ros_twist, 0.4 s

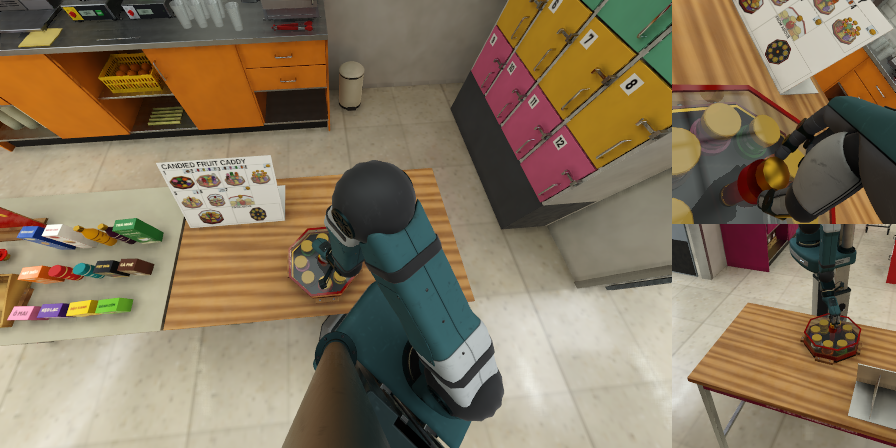R 130 397 127, 0 0 -100, 21 98 0, 21, tips 12 22 124, 18 71 126, 6 45 70. Base. Head 40 66. Camera -14 212 927, 31 26 -91, 64 -77 0

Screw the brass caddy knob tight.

twist: {linear: {x: 0.000, y: 0.000, z: 0.000}, angular: {x: 0.00, y: 0.00, z: 0.00}}
gripper: {position: 0.003}
thumb: {thumb_x: -0.018, thumb_y: 0.033, thumb_z: -0.001}
index: {index_x: 0.020, index_y: -0.031, index_z: -0.003}
middle: {middle_x: 0.000, middle_y: 0.000, middle_z: 0.000}
cmd_vel: {linear: {x: 0.000, y: 0.000}, angular: {z: 0.000}}
head: {pan: 0.00, tilt: 0.00}
